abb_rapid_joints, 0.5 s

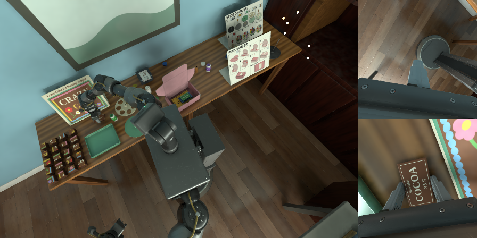R joints 73 59 -112 58 -45 8 102, 521 -624 15, 17 -2 -99, -10 -100 0, 56. L joints 108 42 -95 131 -71 15 122, 417 187 308, 0 -26 -97, -87 -48 13, 0. Torso joints 812. Base. Camera 46 182 1219, -10 -40 -91, -92 38 -6
T_ROB_R: MoveAbsJ [73.4,58.6,-111.5,58.3,-44.8,8.3,101.7], vmax, fine, tool0;
T_ROB_R: g_MoveTo 56.0;
T_ROB_L: MoveAbsJ [107.6,42.4,-94.6,130.7,-71.4,14.6,121.8], vmax, fine, tool0;
T_ROB_L: g_MoveTo 0.0;
Set_torso [811.6];
Set_base [0.0,0.0,0.0];

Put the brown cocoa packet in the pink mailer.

T_ROB_R: MoveAbsJ [82.8,63.0,-113.6,66.6,-51.3,6.1,103.2], vmax, fine, tool0;
T_ROB_R: g_MoveTo 46.0;
T_ROB_L: MoveAbsJ [100.7,42.3,-97.3,130.3,-69.5,6.4,119.1], vmax, fine, tool0;
Set_base [0.1,0.0,0.0];
